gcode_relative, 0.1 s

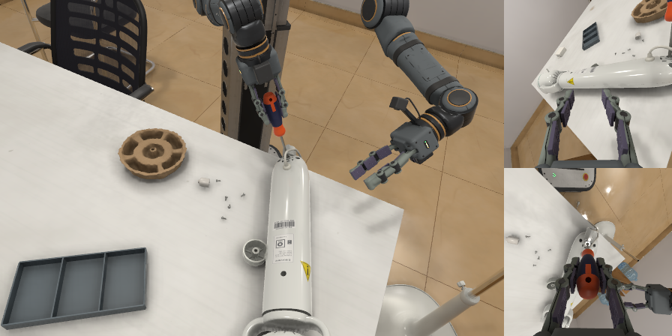R 370 -127 202, 19 33 -92, 3 94 35, 30. L 575 2 178, 17 -86 -48, -84 12 -52, 50. Camera 916 -405 683, -61 27 -74, 32 95 9

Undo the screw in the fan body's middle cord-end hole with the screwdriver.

T1 G91 G1 X-1.2 Y1.0 Z0.1 A-2.9 B-3.9 C11.0 S1.3
